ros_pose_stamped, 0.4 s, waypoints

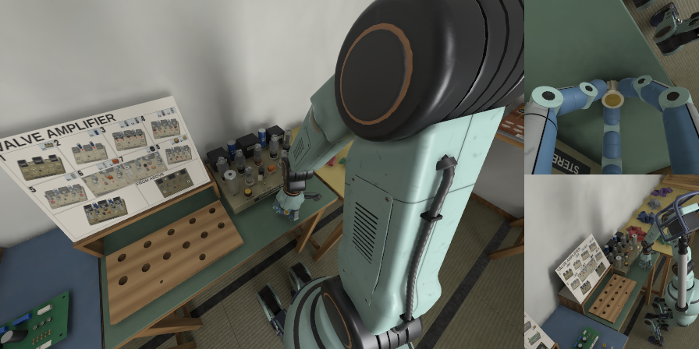R 267 -80 19, -1 0 -100, -40 92 1, 15, tips 0 -14 145, 14 8 146, -15 9 146. Base. Camera 43 170 629, 55 -34 -77, -52 -85 0
pose: {position: {x: 0.2667, y: -0.0804, z: 0.0191}, orientation: {x: 0.203, y: -0.979, z: -0.003, w: 0.005}}
gripper: {position: 0.0155}
thumb: {thumb_x: 0.0000, thumb_y: -0.0138, thumb_z: 0.1451}
index: {index_x: 0.0137, index_y: 0.0080, index_z: 0.1456}
middle: {middle_x: -0.0152, middle_y: 0.0088, middle_z: 0.1460}
base: {forward: 0.0000, left: 0.0000, turn_left: 0.000}

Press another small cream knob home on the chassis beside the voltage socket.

pose: {position: {x: 0.2813, y: -0.0880, z: 0.0495}, orientation: {x: 0.203, y: -0.979, z: -0.003, w: 0.005}}
gripper: {position: 0.0228}
thumb: {thumb_x: 0.0000, thumb_y: 0.0122, thumb_z: 0.1271}
index: {index_x: -0.0200, index_y: -0.0110, index_z: 0.1169}
middle: {middle_x: 0.0203, middle_y: -0.0114, middle_z: 0.1156}
base: {forward: -0.0001, left: 0.0002, turn_left: 0.000}
